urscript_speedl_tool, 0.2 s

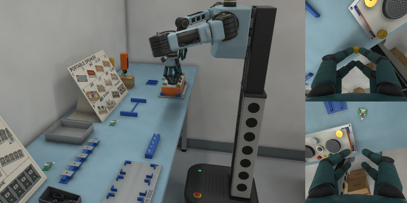R 184 420 1766, 0 100 0, 41 0 91, 26, tips 18 -21 131, 19 21 131, -19 21 131, -19 -21 131. L 113 469 1422, 8 99 -11, 80 0 60, 10, tips 18 13 131, 19 -13 131, -19 -7 130, -19 5 130. Base. Camera 597, 0 39 92, 100 1 0

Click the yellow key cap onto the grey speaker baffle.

speedl(in_tool([0.000, 0.000, 0.000, 0.00, 0.00, 0.00]), a=5) # right
rq_move(196) # right
set_thumb([0.000, 0.000, 0.000]) # right
set_index([0.000, 0.000, 0.000]) # right
set_middle([0.000, 0.000, 0.000]) # right
set_ring([0.000, 0.000, 0.000]) # right
speedl(in_tool([0.000, 0.000, 0.000, 0.00, 0.00, 0.00]), a=5) # left
rq_move(255) # left
set_thumb([0.000, 0.000, 0.000]) # left
set_index([0.000, 0.000, 0.000]) # left
set_middle([0.000, 0.000, 0.000]) # left
set_ring([0.000, 0.000, 0.000]) # left
set_base([-0.045, -0.260, 0.01])
